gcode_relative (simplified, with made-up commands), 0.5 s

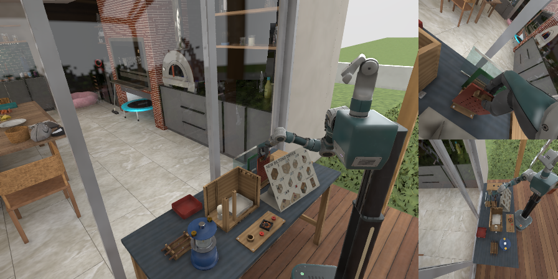R 402 -383 995, 0 0 -100, 76 -65 0, 9, tips 15 33 124, 24 57 126, 6 57 125, -10 41 57, -22 41 52. Base. Camera 551 1032 1803, 13 -89 -43, -99 -12 -5

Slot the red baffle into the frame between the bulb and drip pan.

G91 G1 X-0.1 Y-0.7 Z0.7 A0.0 B0.0 C0.0 S0.0
M100 (ring) -0.9 1.1 -0.9
M100 (little) -0.4 0.3 -1.2
